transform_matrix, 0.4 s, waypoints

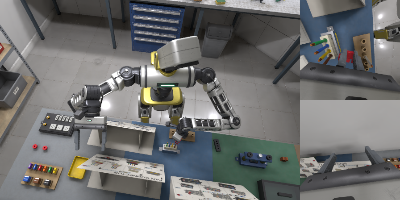R 499 -338 487, 82 -4 -57, -5 -100 0, 89. L 300 69 89, -7 -10 -99, -82 57 0, 19. Base. Camera 767 -137 1229, -55 4 -84, 3 100 3
right matrix: 0.572 -0.047 0.819 0.499 -0.027 -0.999 -0.039 -0.338 0.820 0.000 -0.573 0.487; gripper: 0.089
left matrix: -0.561 -0.825 -0.073 0.300 -0.818 0.566 -0.103 0.069 0.127 0.002 -0.992 0.089; gripper: 0.019
base: 0.000 0.000 0.000

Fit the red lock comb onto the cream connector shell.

left matrix: -0.786 -0.614 -0.072 0.294 -0.611 0.789 -0.056 0.057 0.091 0.000 -0.996 0.081; gripper: 0.000
